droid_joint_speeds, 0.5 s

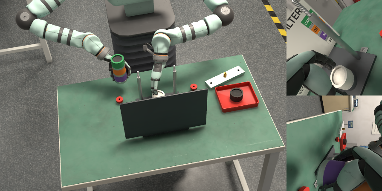R joints 39 72 -73 132 24 -31 7, 364 -149 93, 61 4 -79, 0 100 6, 48, tips 13 7 104, 18 68 105, 4 68 105. L joints 61 31 -72 104 55 -84 89, 452 -5 92, 1 1 -100, -92 40 0, 69, tips 13 2 105, 17 -80 106, 4 -80 105. Torso joints 341. Base. Camera 1727 -168 1479, -66 5 -75, 17 98 -8

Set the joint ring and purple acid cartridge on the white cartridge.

[0.08, -0.26, -0.01, -0.05, 0.08, -0.26, 0.07, 0.58, 0.000, 0.000, 0.000, 0.000, 0.000, 0.000, 0.000, 0.000, 0.000, -0.20, -0.08, 0.00, 0.37, 0.13, -0.98, 1.16, 0.21, -0.001, -0.007, 0.000, 0.000, 0.005, 0.000, 0.001, 0.010, 0.000, 0.001, 0.000, 0.000, 0.000]
